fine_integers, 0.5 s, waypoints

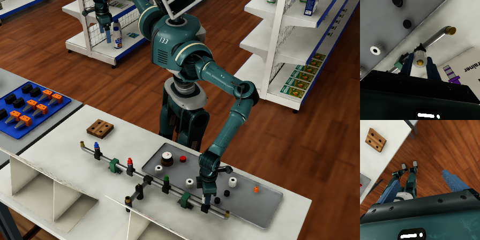R 301 -296 1226, -1 0 -100, 0 -100 0, 110. L 217 672 955, 0 0 -100, 33 94 0, 33. Base. Camera 721 1441 2127, -34 -68 -65, -90 44 1
30053,-29633,122553,31389,-9,-82,11000,21674,67186,95453,5242,30941,-17,3275,0,0,0

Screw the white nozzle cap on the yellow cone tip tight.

29993,-29647,122574,31392,-8,-73,11000,21441,67194,95425,20348,24021,-4,2089,-12,5,1
